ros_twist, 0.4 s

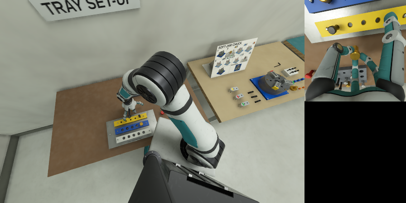R 221 453 88, 0 0 -100, 48 88 0, 21, tips 0 -17 145, 97 -32 141, 11 15 146, -12 16 145, -89 -29 145. Base. Head 18 66. Camera -2 208 875, 39 12 -91, 30 -95 0

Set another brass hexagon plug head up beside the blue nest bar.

twist: {linear: {x: -0.194, y: -0.140, z: -0.004}, angular: {x: 0.01, y: -0.01, z: 0.52}}
gripper: {position: 0.006}
thumb: {thumb_x: 0.000, thumb_y: 0.000, thumb_z: 0.000}
index: {index_x: -0.015, index_y: 0.006, index_z: 0.009}
middle: {middle_x: 0.000, middle_y: 0.000, middle_z: 0.000}
ring: {ring_x: 0.000, ring_y: 0.000, ring_z: 0.000}
little: {little_x: 0.000, little_y: 0.000, little_z: 0.000}
cmd_vel: {linear: {x: 0.000, y: 0.000}, angular: {z: 0.000}}
head: {pan: 0.00, tilt: 0.00}
